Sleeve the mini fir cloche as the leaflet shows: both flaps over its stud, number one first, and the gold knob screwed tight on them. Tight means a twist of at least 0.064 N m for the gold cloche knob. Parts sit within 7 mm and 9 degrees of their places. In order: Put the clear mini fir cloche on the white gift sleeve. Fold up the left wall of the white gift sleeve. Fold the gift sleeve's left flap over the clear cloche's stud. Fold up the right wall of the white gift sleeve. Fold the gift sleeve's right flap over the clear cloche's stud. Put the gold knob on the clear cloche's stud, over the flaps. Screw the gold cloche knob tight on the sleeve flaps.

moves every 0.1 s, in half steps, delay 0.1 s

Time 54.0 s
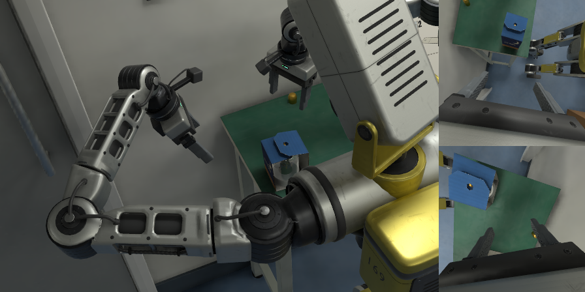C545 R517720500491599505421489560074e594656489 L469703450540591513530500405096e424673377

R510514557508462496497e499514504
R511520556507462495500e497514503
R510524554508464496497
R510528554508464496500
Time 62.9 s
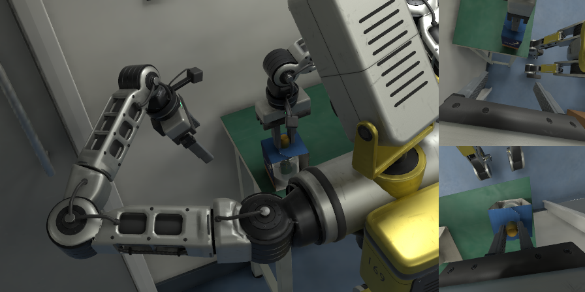C545 R512728468499600500402499483024e580656486 L469703449540591513530500405096e424673377

R500508500500612500500
R500508500500612500500
R500508500500612500500
R500508500498614499500
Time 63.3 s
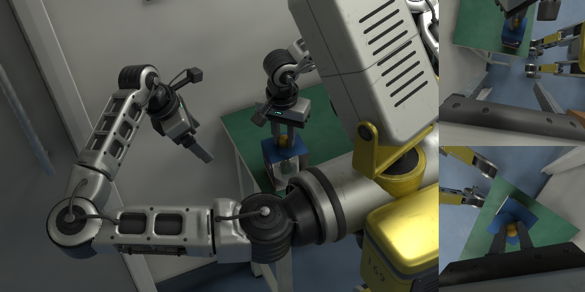C545 R512728468500600500421499561024e580652485 L469703450540591513530500405096e424673377

R500508500498614499500e493476486
R500508500500612500500e493472484
R501506498500596500515e493478486
R501506498500520500508
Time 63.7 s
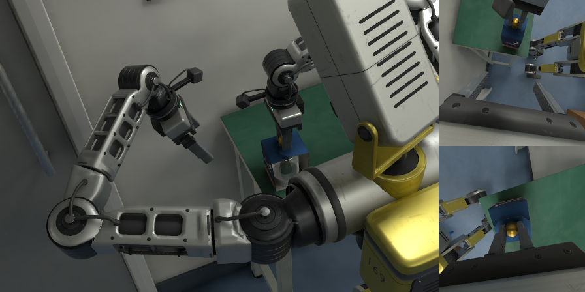C545 R512728468500600500487500599039e578647482 L469703450540591513530500405096e424673377

R500500500500438500500
R500496500500398500500
R499494502500390500500
R500498500500388500500e505518509
